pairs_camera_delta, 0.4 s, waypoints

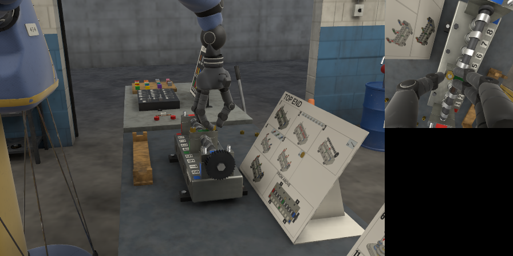R 68 -19 1105, 2 95 32, -91 15 -39, 18, tips 0 -21 176, 15 19 178, -15 19 178. Base. Camera 513, -2 -95 -31

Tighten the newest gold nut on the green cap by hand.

position x=-1 y=+0 z=+2 rotation rx=-1.3 ry=-42.7 rz=-14.5 grip=+1 thumb thumb_x=+0 thumb_y=+1 thumb_z=+0 index index_x=+0 index_y=+0 index_z=+0 | base forward=+0 left=+0 turn_left=+0.0
